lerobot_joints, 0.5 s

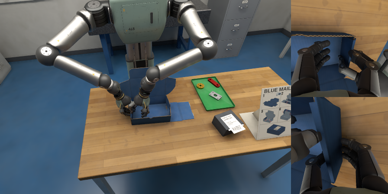R joints 75 47 -118 117 -40 -19 -118, 369 -132 32, 3 31 -95, -6 -95 -31, 14, tips 0 -20 144, 23 12 146, 0 11 146, -23 12 146. L joints 73 13 -100 95 -59 -14 -106, 427 -90 83, -1 -31 -95, -7 -95 31, 48, tips 0 33 144, 23 -33 146, 0 -33 147, -23 -33 147. Torso joints 831. Base. Camera 1057 -104 869, -69 8 -72, 16 99 -4
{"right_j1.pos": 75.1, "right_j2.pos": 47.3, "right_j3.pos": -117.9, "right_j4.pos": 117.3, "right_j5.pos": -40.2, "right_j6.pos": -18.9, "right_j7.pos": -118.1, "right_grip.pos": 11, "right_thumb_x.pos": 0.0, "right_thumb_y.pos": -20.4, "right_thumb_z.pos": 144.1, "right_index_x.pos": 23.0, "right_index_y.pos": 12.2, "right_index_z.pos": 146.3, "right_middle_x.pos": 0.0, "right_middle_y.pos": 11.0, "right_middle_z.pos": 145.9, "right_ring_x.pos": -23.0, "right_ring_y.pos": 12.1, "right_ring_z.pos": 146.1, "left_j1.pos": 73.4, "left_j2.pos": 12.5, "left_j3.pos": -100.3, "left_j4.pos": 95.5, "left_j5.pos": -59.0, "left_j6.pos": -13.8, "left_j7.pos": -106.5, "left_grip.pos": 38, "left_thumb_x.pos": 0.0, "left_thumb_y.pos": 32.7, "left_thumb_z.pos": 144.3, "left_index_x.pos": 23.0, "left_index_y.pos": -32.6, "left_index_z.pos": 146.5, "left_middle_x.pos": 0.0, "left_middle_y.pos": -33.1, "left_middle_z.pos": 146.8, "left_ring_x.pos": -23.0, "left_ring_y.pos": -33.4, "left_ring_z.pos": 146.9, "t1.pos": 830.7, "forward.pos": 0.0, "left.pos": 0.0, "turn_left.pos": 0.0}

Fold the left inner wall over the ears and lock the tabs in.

{"right_j1.pos": 75.3, "right_j2.pos": 47.5, "right_j3.pos": -117.8, "right_j4.pos": 117.5, "right_j5.pos": -40.4, "right_j6.pos": -18.8, "right_j7.pos": -117.9, "right_grip.pos": 12, "right_thumb_x.pos": 0.0, "right_thumb_y.pos": -18.0, "right_thumb_z.pos": 145.3, "right_index_x.pos": 23.0, "right_index_y.pos": 17.1, "right_index_z.pos": 147.2, "right_middle_x.pos": 0.0, "right_middle_y.pos": 16.3, "right_middle_z.pos": 146.8, "right_ring_x.pos": -23.0, "right_ring_y.pos": 16.6, "right_ring_z.pos": 147.2, "left_j1.pos": 74.1, "left_j2.pos": 8.9, "left_j3.pos": -100.8, "left_j4.pos": 93.0, "left_j5.pos": -62.4, "left_j6.pos": -13.8, "left_j7.pos": -103.9, "left_grip.pos": 30, "left_thumb_x.pos": 0.0, "left_thumb_y.pos": 22.2, "left_thumb_z.pos": 144.0, "left_index_x.pos": 23.0, "left_index_y.pos": -33.3, "left_index_z.pos": 146.2, "left_middle_x.pos": 0.0, "left_middle_y.pos": -33.6, "left_middle_z.pos": 146.0, "left_ring_x.pos": -23.0, "left_ring_y.pos": -33.4, "left_ring_z.pos": 146.9, "t1.pos": 829.0, "forward.pos": 0.0, "left.pos": 0.0, "turn_left.pos": 0.0}
